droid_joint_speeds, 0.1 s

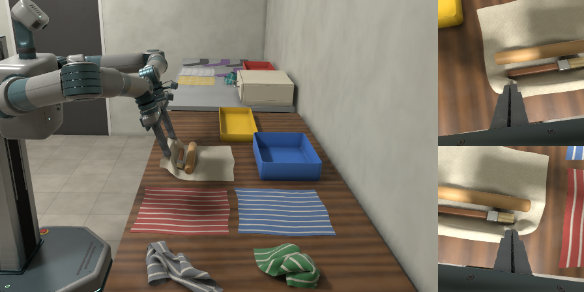R joints 113 39 -114 121 -99 70 83, 596 -181 74, 33 -1 -94, -1 -100 1, 2. L joints 94 19 -89 110 -105 90 91, 598 8 74, 33 -1 -95, -1 -100 0, 2. Torso joints 570. Base. Camera 754 -1606 676, 2 93 -37, 100 -2 2

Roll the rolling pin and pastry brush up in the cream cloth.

[-0.04, -0.09, 0.06, -0.41, 0.33, 0.06, -0.41, 1.00, 0.00, -0.05, 0.06, -0.40, 0.20, 0.00, -0.36, 1.00, 0.000, 0.000, 0.000, 0.00]
